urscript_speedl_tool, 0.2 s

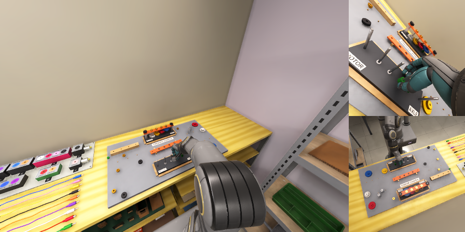R 12 571 439, 0 100 0, -44 0 90, 23, tips 13 21 105, 20 58 105, 5 57 105. Base. Camera 625, 0 55 83, 100 0 0

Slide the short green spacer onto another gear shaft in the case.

speedl(in_tool([0.015, 0.003, -0.134, 0.00, 0.00, 0.00]), a=5)
rq_move(180)
set_thumb([0.000, 0.000, 0.000])
set_index([0.000, 0.000, 0.000])
set_middle([0.000, 0.000, 0.000])
set_base([0.000, 0.000, 0.00])
